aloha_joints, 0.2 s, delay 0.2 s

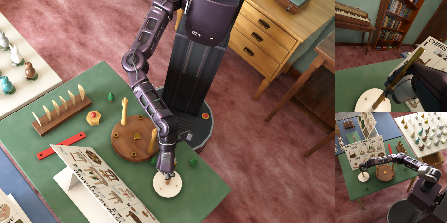R joints 68 13 -78 65 47 -51 60, 637 46 159, -2 28 -96, 100 7 0, 6, tips 13 30 104, 20 47 106, 5 50 105, -8 34 53, -18 33 47. Torso joints 734. Base. Camera 1064 -9 1284, -51 -3 -86, -28 95 14
[1.182, 0.230, -1.368, 1.131, 0.820, -0.889, 1.041, 0.07, 0.013, 0.030, 0.104, 0.020, 0.047, 0.106, 0.005, 0.050, 0.105, -0.008, 0.034, 0.053, -0.018, 0.033, 0.047, 0.734, 0.000, 0.000, 0.000]

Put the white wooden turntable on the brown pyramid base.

[1.206, 0.239, -1.355, 1.163, 0.834, -0.927, 1.042, 0.00, 0.014, 0.044, 0.099, 0.019, 0.040, 0.103, 0.005, 0.043, 0.102, -0.008, 0.034, 0.050, -0.017, 0.033, 0.045, 0.734, 0.000, 0.000, 0.000]
